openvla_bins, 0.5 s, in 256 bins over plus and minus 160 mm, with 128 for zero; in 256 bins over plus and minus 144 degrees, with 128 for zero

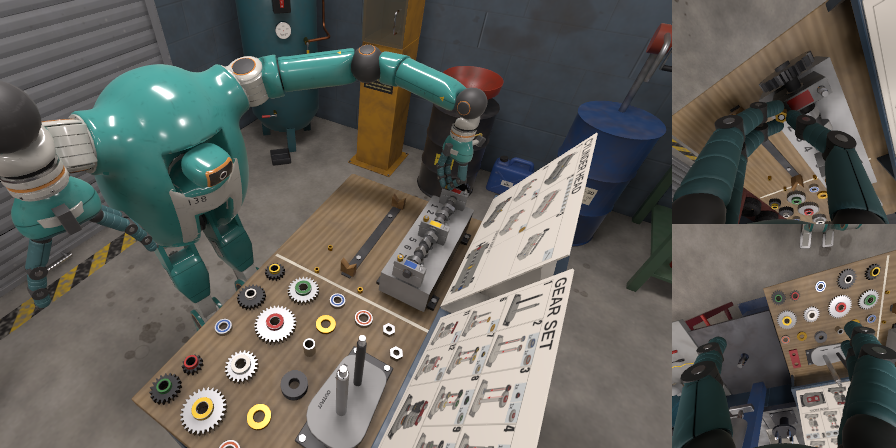R -341 61 543, 0 72 70, 69 -51 52, 126, tips 0 -75 146, 12 74 147, -12 74 147. L 314 -114 1058, -2 73 69, 40 63 -66, 1, tips 0 10 146, 12 -8 147, -12 -7 146. Base. Camera 1629, 1 -72 -70

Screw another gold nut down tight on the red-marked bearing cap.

128 128 128 128 128 128 255 128 128 128 128 128 128 128 128 128 126 128 128 127 169 168 0 128 128 128 128 128 128 128 128 128 128 128 128
